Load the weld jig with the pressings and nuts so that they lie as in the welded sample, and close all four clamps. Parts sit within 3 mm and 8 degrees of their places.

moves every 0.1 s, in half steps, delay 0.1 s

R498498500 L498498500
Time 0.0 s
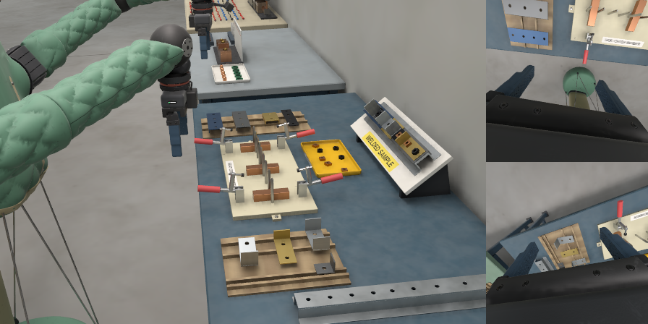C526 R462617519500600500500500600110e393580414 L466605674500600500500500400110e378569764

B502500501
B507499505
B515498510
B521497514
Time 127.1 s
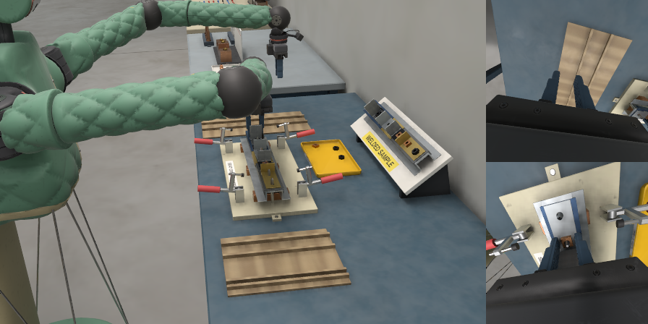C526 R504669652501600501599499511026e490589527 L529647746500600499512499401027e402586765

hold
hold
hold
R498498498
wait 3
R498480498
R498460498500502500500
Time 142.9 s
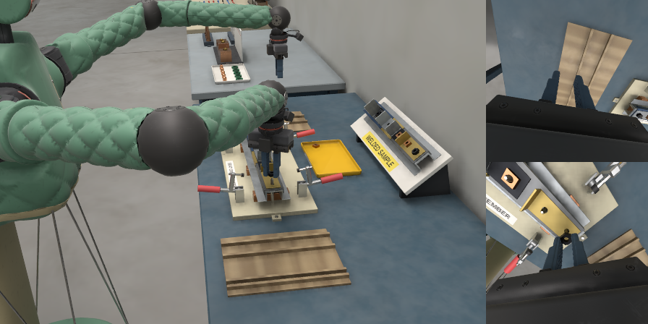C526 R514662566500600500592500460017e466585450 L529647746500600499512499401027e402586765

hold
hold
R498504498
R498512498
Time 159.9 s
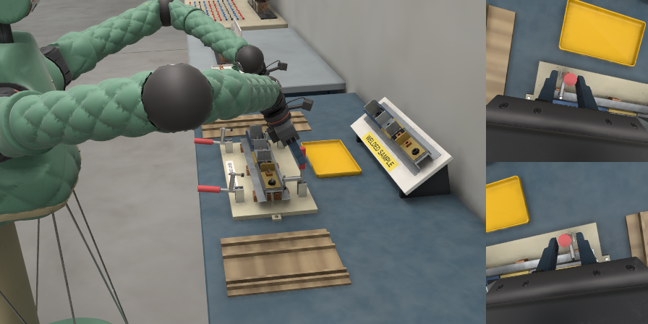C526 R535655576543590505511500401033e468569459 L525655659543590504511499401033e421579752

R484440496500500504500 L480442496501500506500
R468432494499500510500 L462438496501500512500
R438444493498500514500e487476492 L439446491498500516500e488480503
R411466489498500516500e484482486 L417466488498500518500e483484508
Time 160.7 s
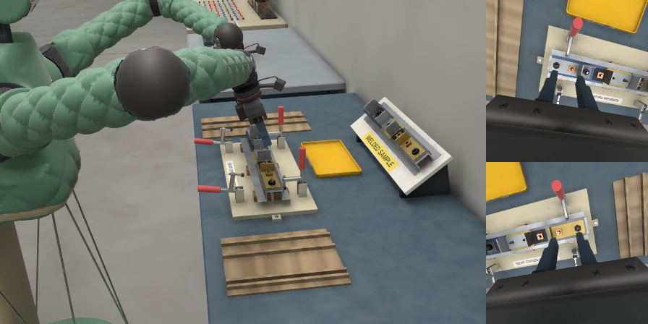C526 R508641573530595504511500401033e460561452 L499641656527596503512499401033e412572756

R393500487498500516500e490500485 L393502485498500518500e478504514
R393502485498500514500e491502487 L393504487498500518500e478506514
R391508485498500516500e493506487 L395514488498500518500e484510512
R397520488498500518500e499512492 L403526486498500518500e491516509
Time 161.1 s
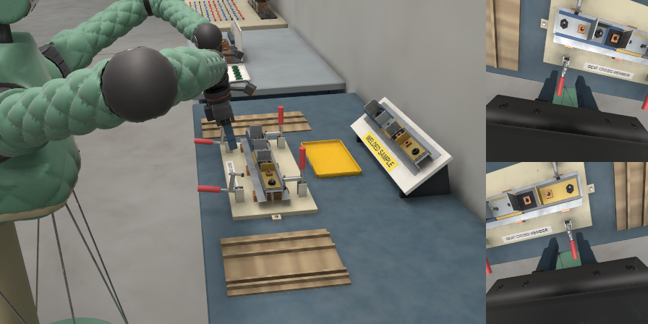C526 R483642570518598502512500401033e456559447 L474642653514599501512499401033e404573761

R415546490498500518500e510524501 L419548488498500520500e504524504
R437572490498500518500e521538507 L436566492498500520500e512532501
R462592494498500518500e531550514 L460584495498500520500e523538497
R484596498498500514500e534556518 L480590496498500516500e531540492
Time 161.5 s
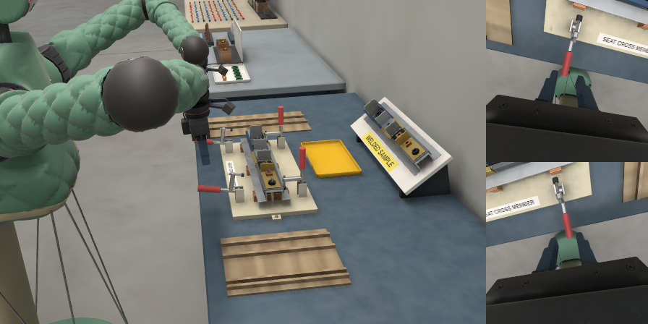C526 R469653568508600501512500401033e457563446 L461654652502600500512499401033e403576763

R494588499499500510500e532554518 L490584497499500512500e531540492
R494574497499500506500e526546515 L492574497499500508500e527536491
R494556497e519534510 L492558499500500504500
R496536498 L494536499
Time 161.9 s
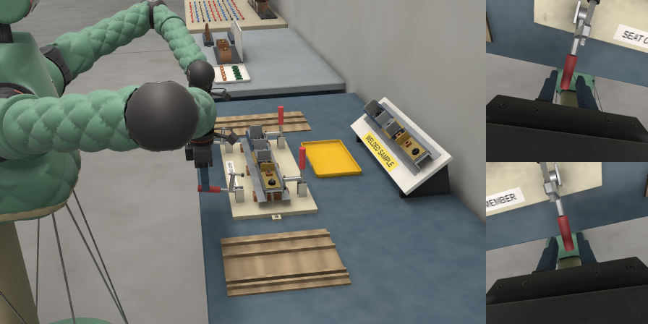C526 R468673568500600500512500401033e464575450 L459673651493600499512499401033e409585762

R498518500500500500500 L496516498
L496504498
hold
R498496498502500500467 L498498500500500500467
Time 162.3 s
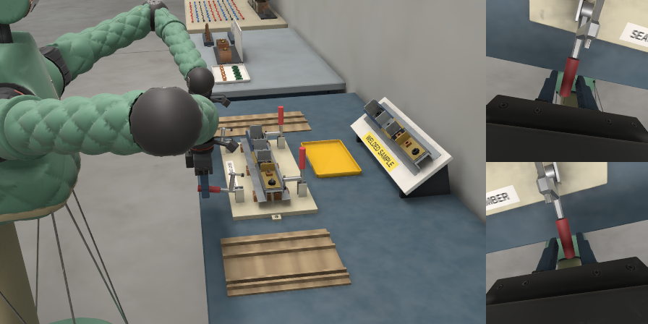C526 R468676568500600500512500401033e465576451 L458676651493600499512499401033e409587761

hold
R498498498500500500500
hold
hold
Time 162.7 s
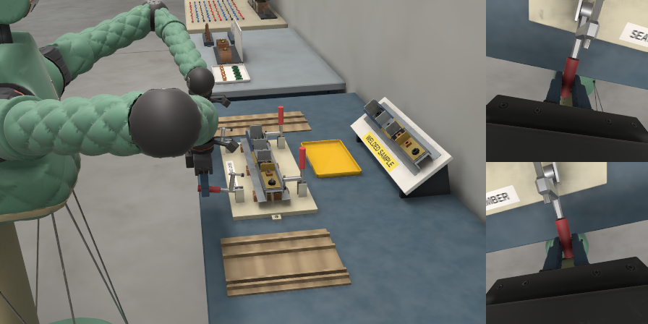C526 R468675568500600500512500401018e464576450 L459676651493600499512499401018e409587761

hold
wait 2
R502486500500500504500 L500486500499500506500
R506474501499500508500 L504474500498500514500
R514460502499500512500 L510458501498500520500
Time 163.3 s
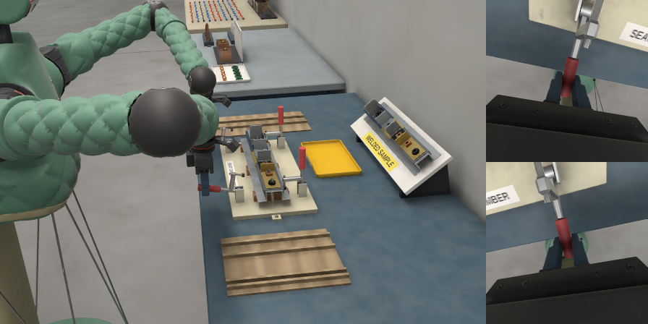C526 R469673568496600500512500401018e464576450 L459674651487599498512499401018e410586761

R522454503498500514500 L520446502497500526500
R532448504498500516500e503486508 L530440504496500532500
R542448505498500520500e507488511 L540442505498502534500
R552452506497502522500e512494518 L548450506498502534500
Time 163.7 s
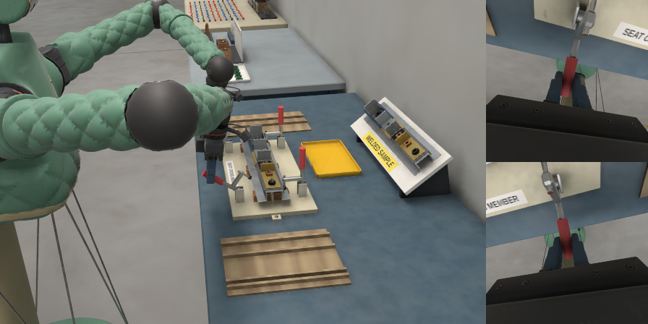C526 R474663569482598498512500401018e464573451 L464662652464593495512499401018e415583757

R558460507497502522500 L554458506496500534500
R554472506498500518500 L554470506494500530500
R548482506498500514500 L552480506497500526500e551504462
R540490505499500510500 L542490505498502520500e547506463
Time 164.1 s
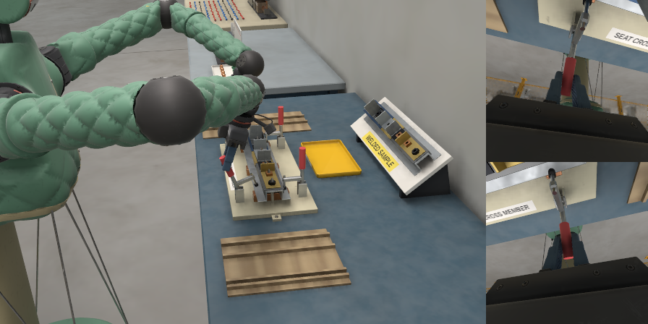C526 R484657570468595496512500401018e466573454 L474656653444583493513500401018e423583752

R534494504499500508500 L530494504498502514500e536508472
R528498503499500506500 L522498503499500510500
R520500502499500506515 L518500502499500508515
R508500501 L508500501500500504500
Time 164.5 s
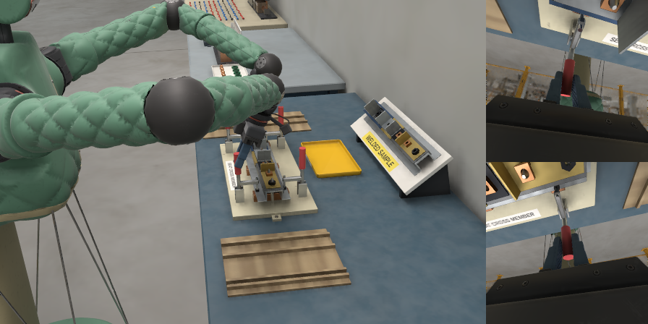C526 R491656571460591495512500401018e469574458 L480655654434574492512500401023e430584746

L506498501
hold
R500498500
hold
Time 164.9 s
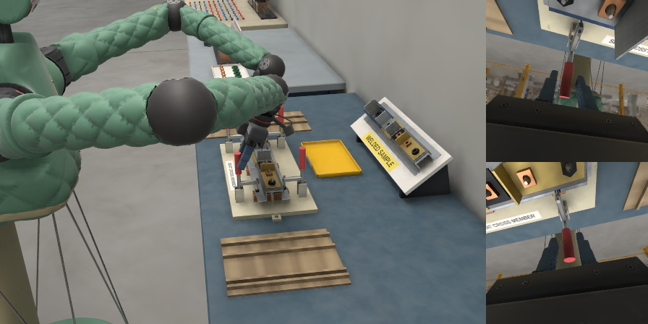C526 R493656571460591495511500401033e470575459 L482655654433574492512500401033e430584746

hold
hold
hold
R498480498 L498480498
